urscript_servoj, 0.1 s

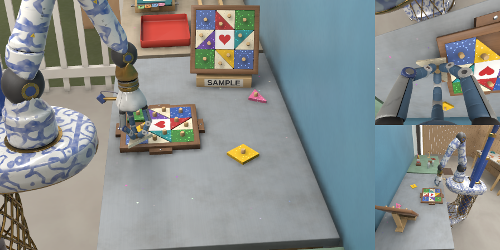R joints -32 16 -14 142 -4 21 -24, 342 69 72, 6 -8 -100, 70 71 -2, 8, tips 0 -11 146, 10 6 146, -10 6 146. Torso joints 572. Base. Camera 432 -1361 991, 4 85 -53, 100 -6 -2
servoj([-0.5555, 0.2741, -0.2530, 2.4822, -0.0672, 0.3632, -0.4208])
rq_move(241)
set_thumb([0.000, -0.011, 0.146])
set_index([0.010, 0.006, 0.146])
set_middle([-0.010, 0.006, 0.146])
set_torso([0.572])
set_base([0.000, 0.000, 0.0000])

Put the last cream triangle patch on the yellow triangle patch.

servoj([-0.8092, 0.3165, -0.2976, 2.4169, -0.0599, 0.4044, -0.2584])
rq_move(236)
set_thumb([0.000, 0.008, 0.134])
set_index([-0.014, -0.009, 0.127])
set_middle([0.013, -0.007, 0.128])
set_base([0.000, 0.000, -0.0003])
